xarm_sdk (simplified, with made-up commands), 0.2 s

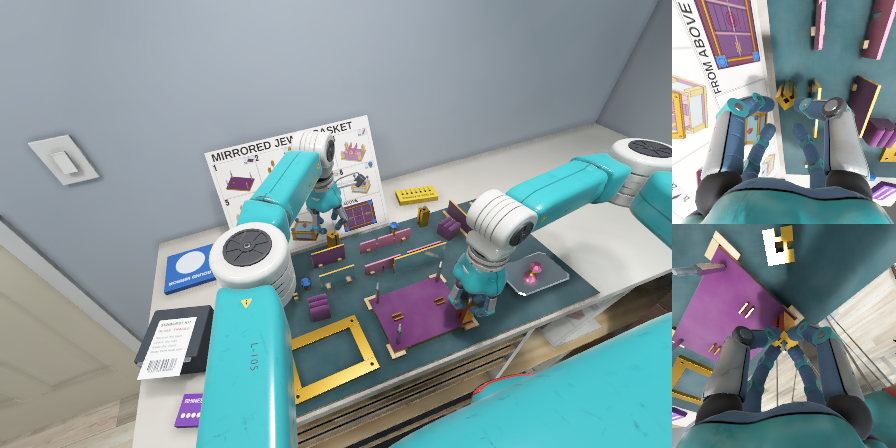R 326 -115 82, -1 0 -100, -100 3 0, 16, tips 0 -14 123, 15 0 122, 0 15 122, -14 0 122. L 626 68 105, 7 -6 -100, -76 -64 -1, 33, tips 0 23 123, 23 0 123, 0 -23 123, -23 0 123. Base. Camera 93 191 611, 71 -19 -68, -33 -94 -9
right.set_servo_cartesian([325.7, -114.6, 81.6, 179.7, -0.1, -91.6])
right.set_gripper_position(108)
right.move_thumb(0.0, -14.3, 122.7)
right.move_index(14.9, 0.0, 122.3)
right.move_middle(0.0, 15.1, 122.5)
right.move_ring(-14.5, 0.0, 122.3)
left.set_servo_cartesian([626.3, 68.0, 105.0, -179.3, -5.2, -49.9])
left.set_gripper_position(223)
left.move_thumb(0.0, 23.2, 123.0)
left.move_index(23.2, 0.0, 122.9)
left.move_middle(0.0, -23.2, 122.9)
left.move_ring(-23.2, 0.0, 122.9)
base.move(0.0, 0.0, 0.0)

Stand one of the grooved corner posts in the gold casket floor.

right.set_servo_cartesian([325.6, -114.3, 78.3, 179.8, -0.1, -91.6])
right.set_gripper_position(10)
right.move_thumb(0.0, -0.7, 115.2)
right.move_index(-3.6, 0.0, 111.6)
right.move_middle(0.0, -3.1, 112.6)
right.move_ring(3.4, 0.0, 111.7)
left.set_servo_cartesian([626.2, 68.0, 105.0, -179.3, -5.2, -49.9])
left.set_gripper_position(225)
left.move_thumb(0.0, 23.1, 122.7)
left.move_index(23.5, 0.0, 123.0)
left.move_middle(0.0, -23.5, 123.0)
left.move_ring(-23.5, 0.0, 123.0)
base.move(0.2, 0.0, 0.0)
